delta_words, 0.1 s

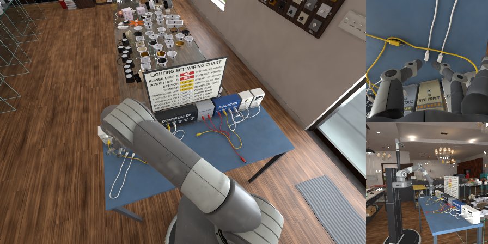R -316 903 443, 3 100 4, -100 3 7, 23, tips 0 -24 176, 30 125 157, 0 22 178, -30 125 157. Base. Head 5 54. Camera 970, 0 81 59, 100 0 0

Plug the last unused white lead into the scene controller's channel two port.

R down 16 near 5 cw 4 open 1t500500500i500501501m500500500 B500500500
